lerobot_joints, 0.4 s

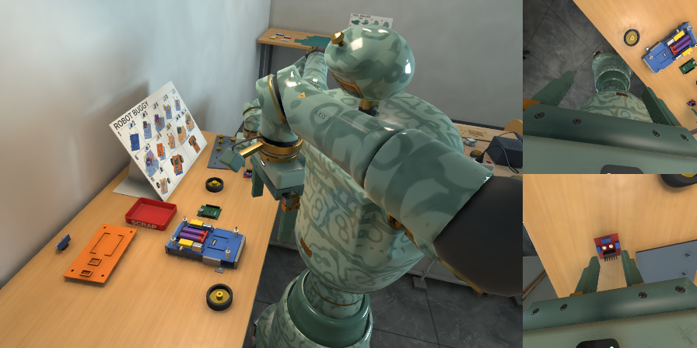R joints 78 130 -111 140 -129 65 109, 138 -469 49, 1 0 -100, 92 -40 0, 35. L joints 143 33 -98 121 162 -104 117, 332 103 350, 0 0 -100, 0 -100 0, 110. Torso joints 292. Base. Camera 536 480 728, -35 -74 -57, -92 37 9
{"right_j1.pos": 78.2, "right_j2.pos": 130.3, "right_j3.pos": -111.0, "right_j4.pos": 139.8, "right_j5.pos": -129.1, "right_j6.pos": 65.5, "right_j7.pos": 109.2, "right_grip.pos": 32, "left_j1.pos": 142.5, "left_j2.pos": 33.0, "left_j3.pos": -97.8, "left_j4.pos": 121.1, "left_j5.pos": 162.2, "left_j6.pos": -104.3, "left_j7.pos": 117.0, "left_grip.pos": 100, "t1.pos": 292.3, "forward.pos": 0.0, "left.pos": 0.0, "turn_left.pos": 0.0}

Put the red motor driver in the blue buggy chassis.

{"right_j1.pos": 77.8, "right_j2.pos": 131.1, "right_j3.pos": -112.2, "right_j4.pos": 139.6, "right_j5.pos": -129.6, "right_j6.pos": 64.3, "right_j7.pos": 109.0, "right_grip.pos": 32, "left_j1.pos": 142.5, "left_j2.pos": 33.0, "left_j3.pos": -97.8, "left_j4.pos": 121.1, "left_j5.pos": 162.2, "left_j6.pos": -104.3, "left_j7.pos": 117.0, "left_grip.pos": 100, "t1.pos": 292.2, "forward.pos": -0.1, "left.pos": 0.0, "turn_left.pos": 0.0}
